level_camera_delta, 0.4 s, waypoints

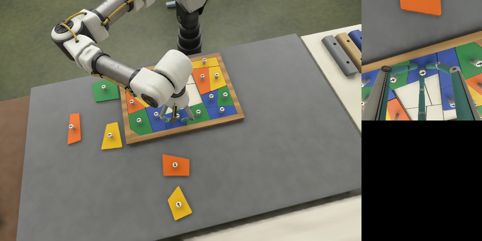R -36 672 291, -1 100 0, -84 -1 55, 28, tips 0 -20 199, 17 10 199, -18 11 199. Base. Camera 700, -3 92 38, 100 4 0

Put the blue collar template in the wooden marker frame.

R499482501500501500506t500496500i500500500m497501500
